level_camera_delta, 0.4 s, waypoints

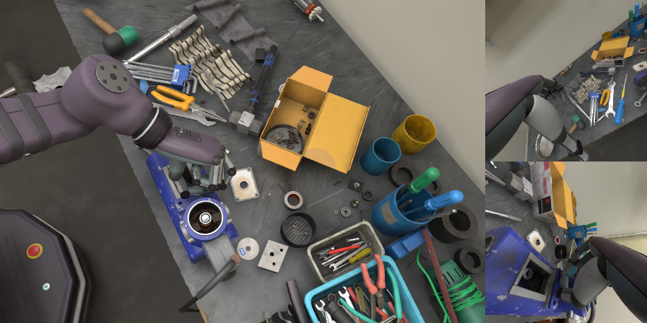R -23 584 197, 18 81 -56, 97 -4 26, 0, tips 17 33 121, 17 52 121, 7 38 65, -9 36 57, -23 35 52. L -286 357 489, 0 100 0, -87 0 -49, 114, tips 15 24 137, 21 -109 141, 4 -109 140, -13 -110 136, -28 -111 118. Camera 690, 6 91 41, 100 -7 0

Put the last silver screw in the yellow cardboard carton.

R500498500500500500501t500501500i500499501m500499504r500499503l501499503 L500500499500500500500
